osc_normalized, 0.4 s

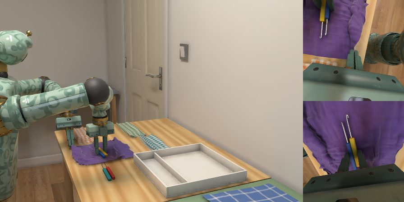R 503 -16 20, -1 0 -100, 99 11 -1, 24. L 398 108 27, -1 -46 -89, -100 0 0, 2. Base. Camera 189 -1307 521, 39 90 -21, 92 -40 -1

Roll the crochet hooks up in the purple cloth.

[-0.079, 0.033, 0.003, 0.001, -0.004, -0.153, 0.61, 0.000, 0.000, 0.000, 0.000, 0.000, 0.000, 0.92, 0.000, 0.000, 0.000]
